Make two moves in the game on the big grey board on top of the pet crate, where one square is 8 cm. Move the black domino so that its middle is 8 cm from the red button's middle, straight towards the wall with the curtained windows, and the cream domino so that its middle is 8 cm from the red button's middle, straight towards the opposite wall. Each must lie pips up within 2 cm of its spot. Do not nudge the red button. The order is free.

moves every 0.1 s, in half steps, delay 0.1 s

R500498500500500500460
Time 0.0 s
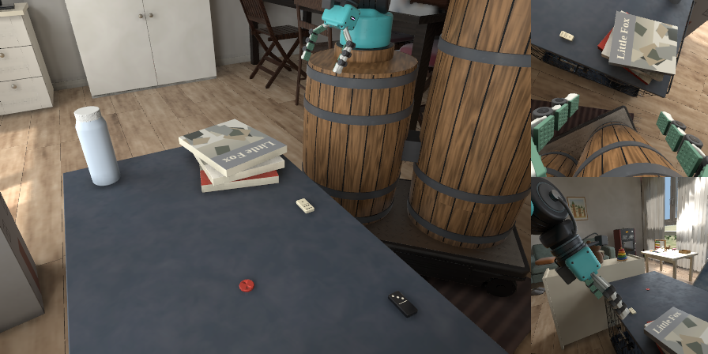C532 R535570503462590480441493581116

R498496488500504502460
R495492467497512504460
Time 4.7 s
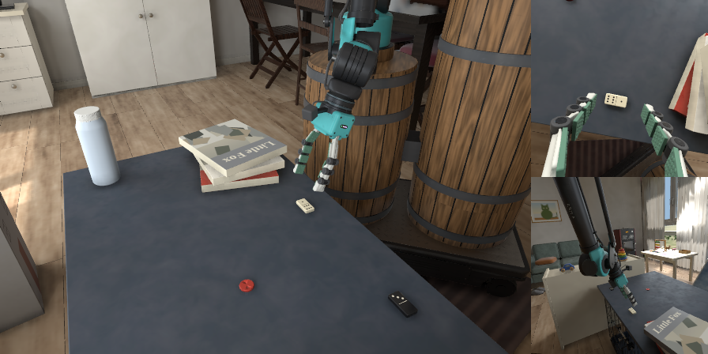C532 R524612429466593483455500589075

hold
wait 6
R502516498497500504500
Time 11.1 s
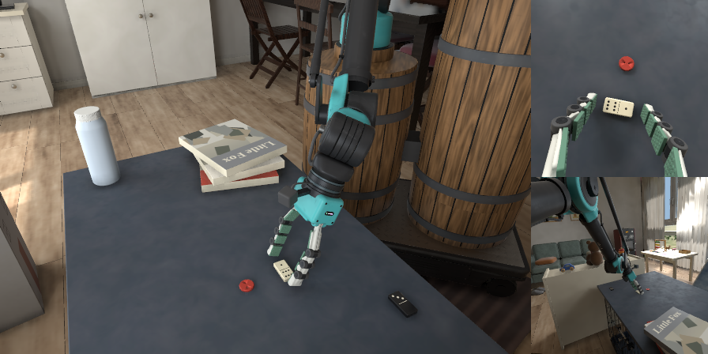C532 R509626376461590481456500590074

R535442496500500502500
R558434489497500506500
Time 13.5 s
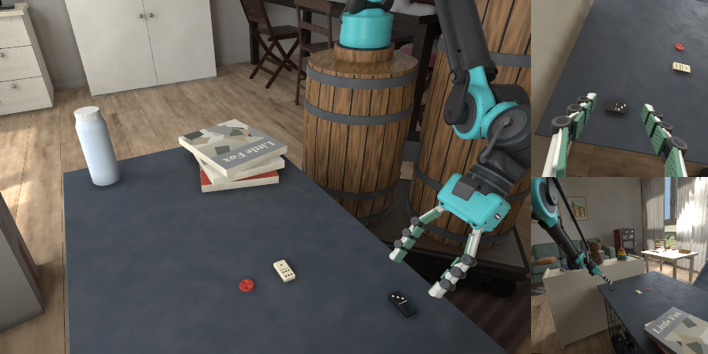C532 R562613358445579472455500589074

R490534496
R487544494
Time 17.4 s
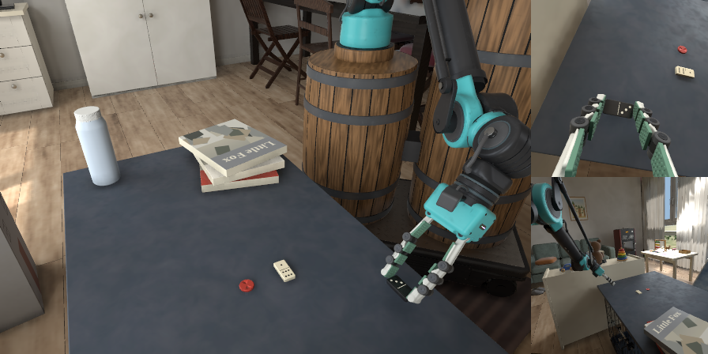C532 R556617356445579472455500589047

R423486487500498500500
R407486487498496502500
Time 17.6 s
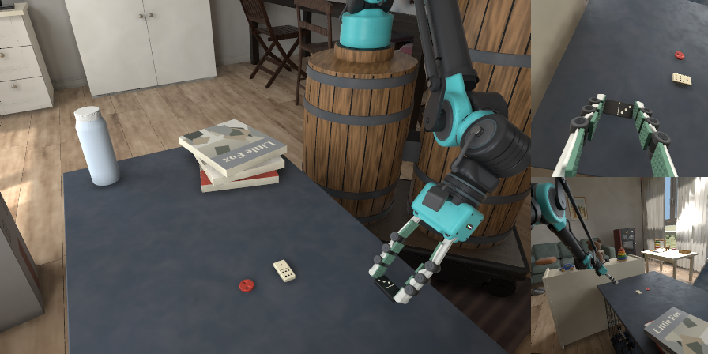C532 R549615354445579472455500589047

R401486488498496502500
R400488490498496500500
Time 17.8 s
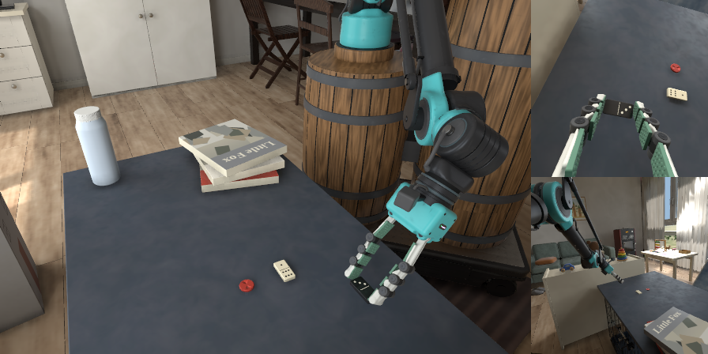C532 R538614353445579471453500588047

R398492492500496500500
R398494493500496502500
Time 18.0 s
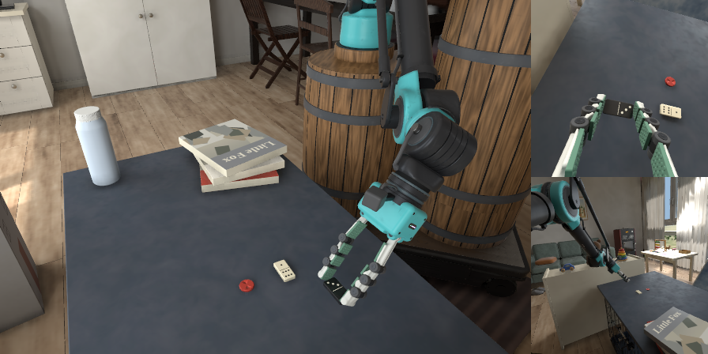C532 R527613352446579470452500588047

R399494496498496502500
R401498498498496500500
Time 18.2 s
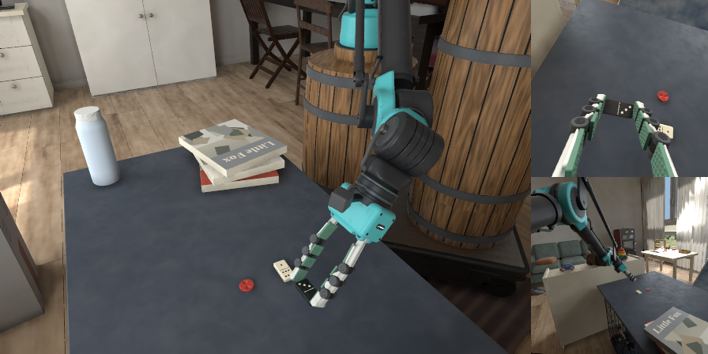C532 R515613351446579470451500587047

R400502502500496500500
R399506508500496502500
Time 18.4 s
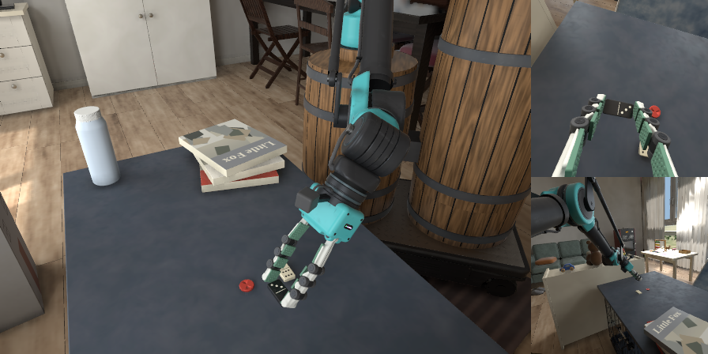C532 R504613351447579469450500586047

R401510512
R408518517500498500500
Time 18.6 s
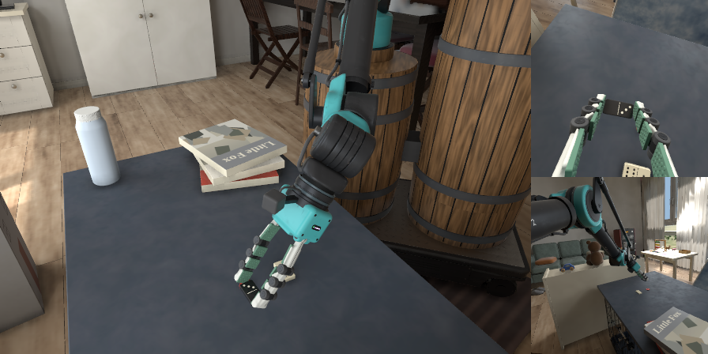C532 R493614352447579468448500586047

R420524521500498500500
R437530524
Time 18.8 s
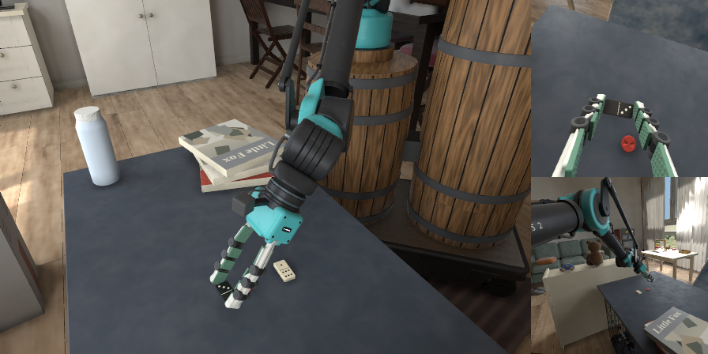C532 R483617354447579468448500585047

R458534522
R475532516
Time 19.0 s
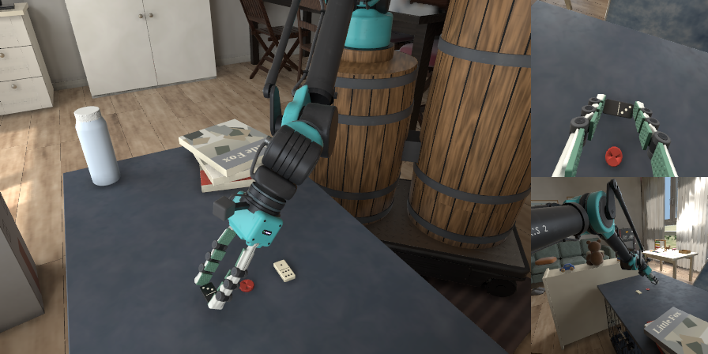C532 R477621356447579467447500585047

R488526510
R497516504
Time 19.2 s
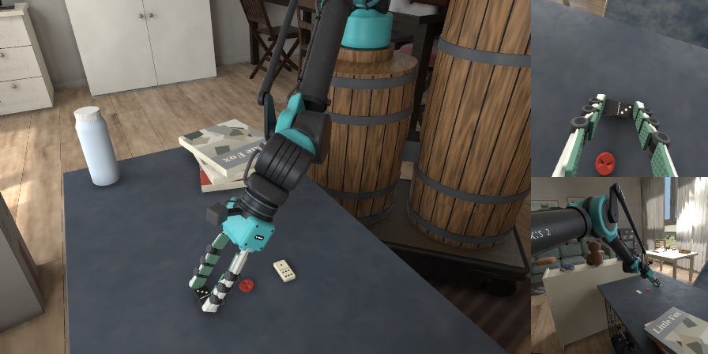C532 R474625358447578467448500585047

hold
hold
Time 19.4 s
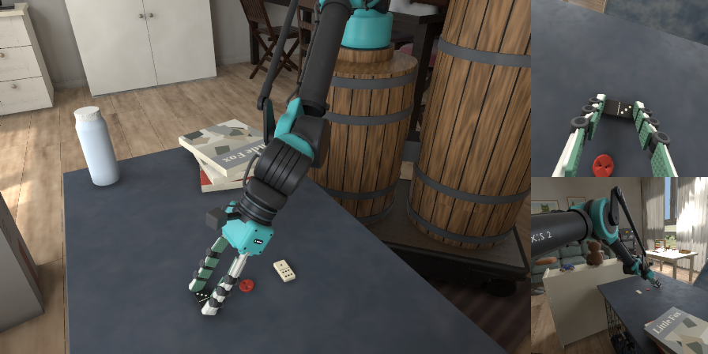C532 R474627358447578468448500585047

R502496502
hold
R502496500500500500528
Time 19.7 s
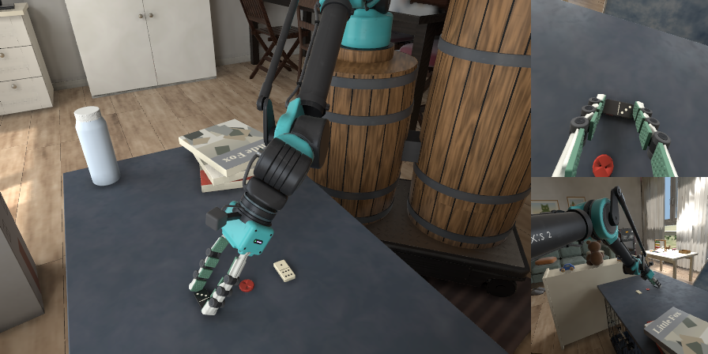C532 R474627358447579468448500585047

hold
hold
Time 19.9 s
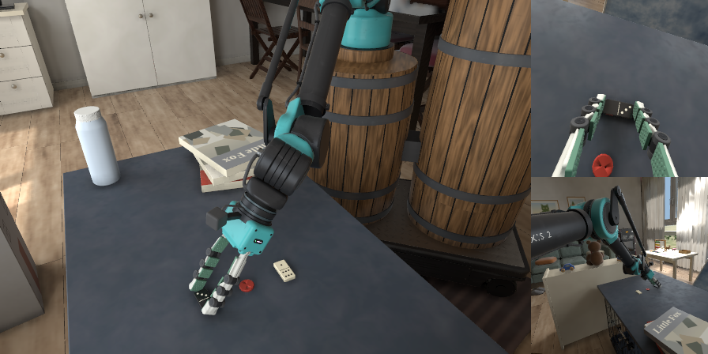C532 R474627358447579468448500585047

hold
hold
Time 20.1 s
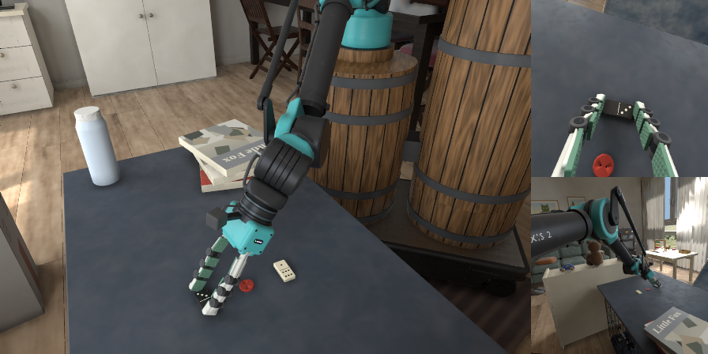C532 R474627358447579468448500585052

hold
hold
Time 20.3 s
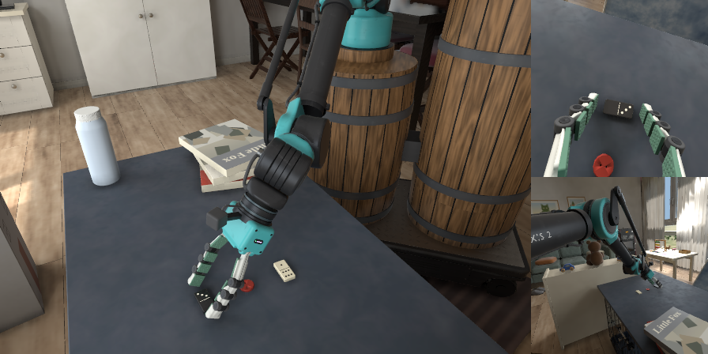C532 R474627358447579468448500585075

hold
R502488502
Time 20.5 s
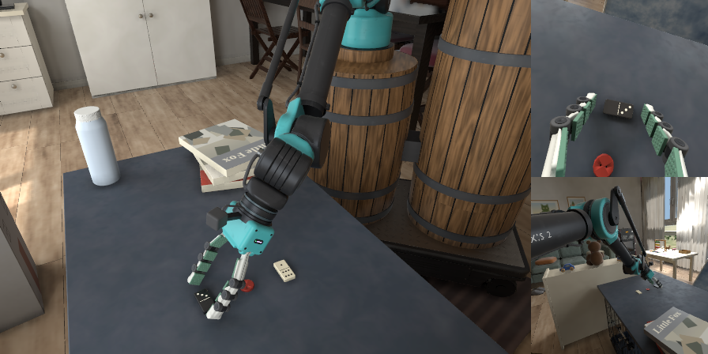C532 R474627358447579468448500585075

R505472505
R513450508
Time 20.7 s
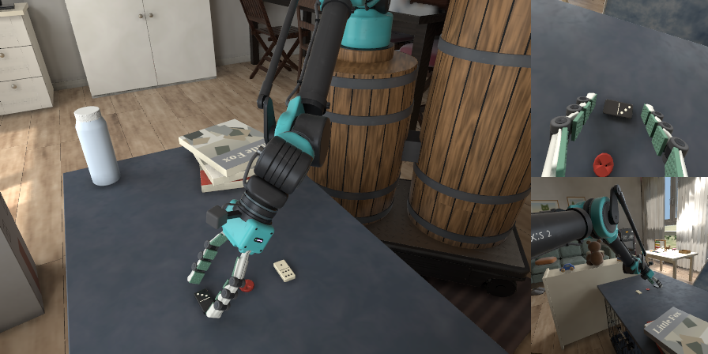C532 R474625358447579468448500585075

R522428512
R528414517
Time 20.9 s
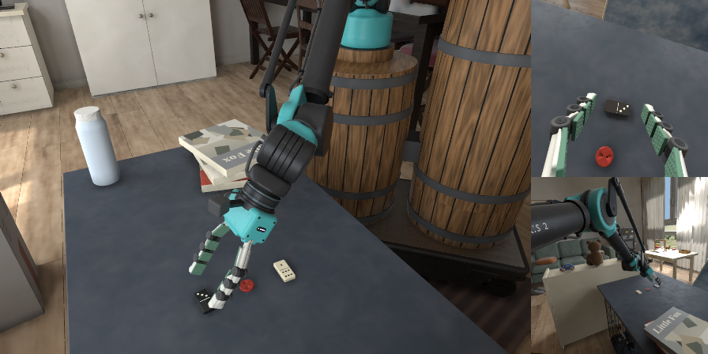C532 R476619359447579468448500585075

R531408519
R535412520
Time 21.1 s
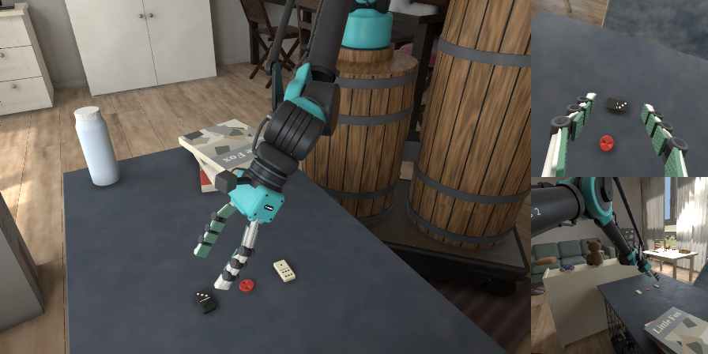C532 R479609361447579468448500585075

R538420518
R532434515
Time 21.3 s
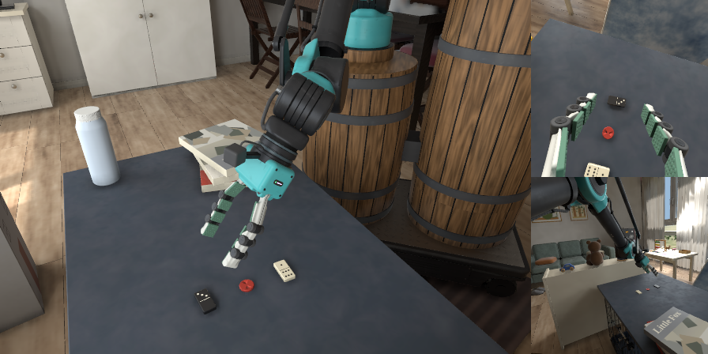C532 R483600363447579468448500585075

R522452512
R513472508
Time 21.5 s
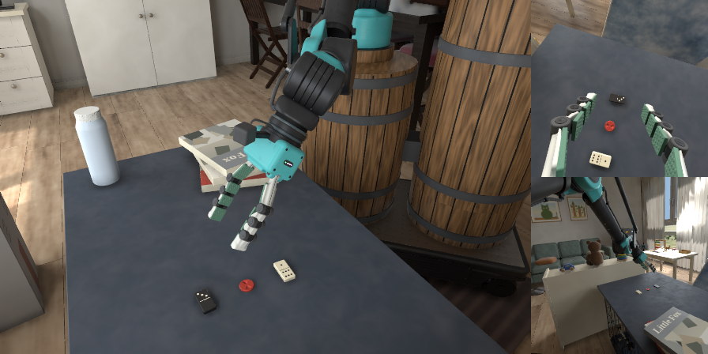C532 R486594365447579468448500585075

hold
hold
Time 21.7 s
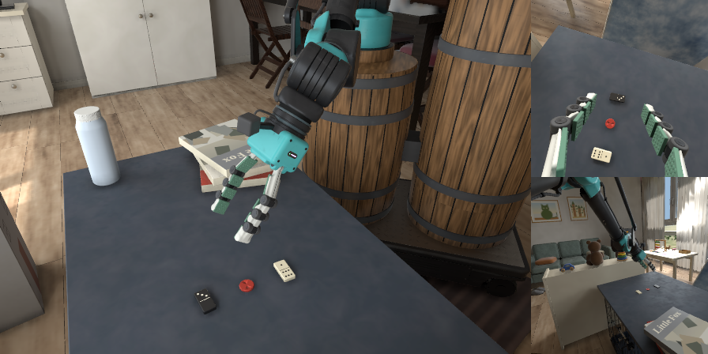C532 R487591365447579468448500585075

hold
hold
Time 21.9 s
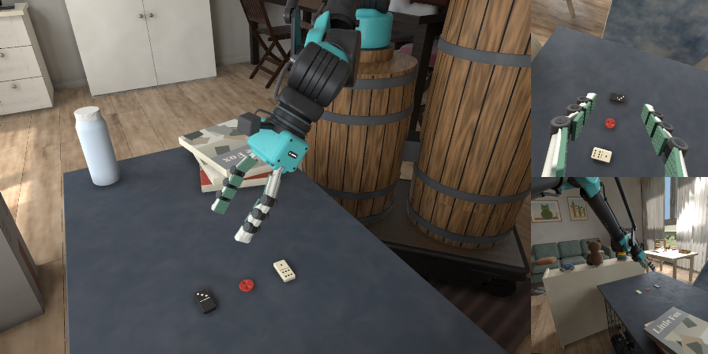C532 R487592365447579468448500585075

hold
R500496502
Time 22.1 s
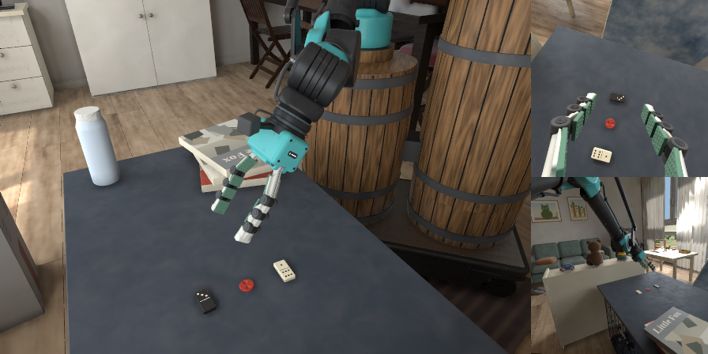C532 R487592365447579468448500585075

hold
hold
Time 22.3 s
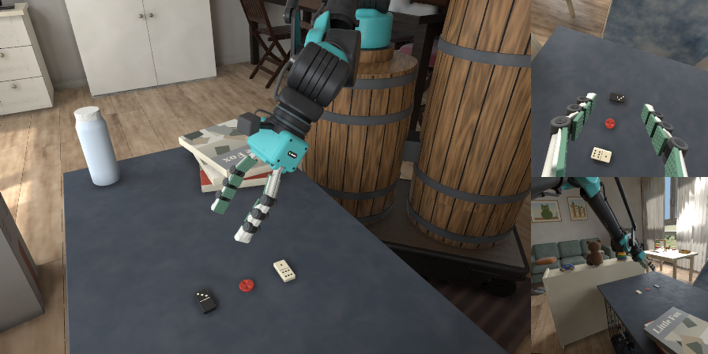C532 R487592365447579468448500585075

hold
hold
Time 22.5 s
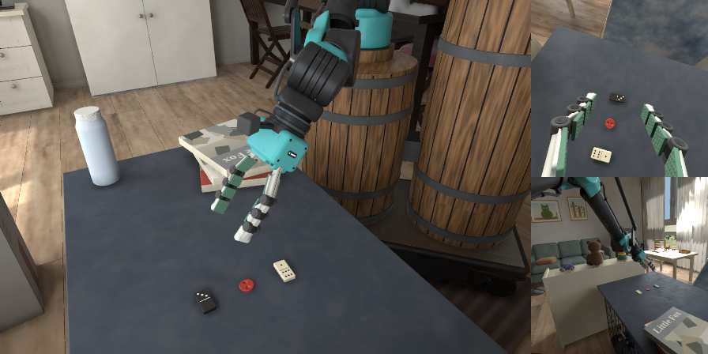C532 R487592365447579468448500585075

done
